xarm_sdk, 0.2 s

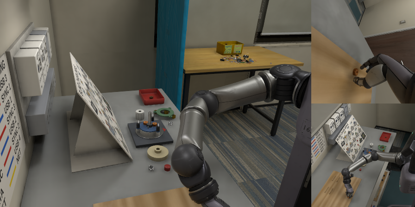R 534 46 29, 32 30 -90, -68 74 0, 16, tips 12 20 104, 13 59 105, 6 36 62, -8 34 55. Base. Camera 872 263 546, -51 -74 -43, -83 56 4
arm.set_servo_cartesian([534.3, 45.8, 28.8, 179.8, 26.0, -137.6])
arm.set_gripper_position(164)
arm.move_thumb(12.1, 19.5, 104.1)
arm.move_index(12.8, 59.2, 105.4)
arm.move_middle(5.6, 36.3, 62.4)
arm.move_ring(-8.2, 34.0, 55.4)
base.move(0.0, 0.0, 0.0)

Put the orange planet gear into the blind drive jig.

arm.set_servo_cartesian([534.9, 45.9, 20.6, 179.9, 26.0, -137.6])
arm.set_gripper_position(162)
arm.move_thumb(12.3, 19.3, 104.1)
arm.move_index(12.8, 59.1, 105.4)
arm.move_middle(5.6, 36.4, 62.6)
arm.move_ring(-8.2, 34.2, 54.8)
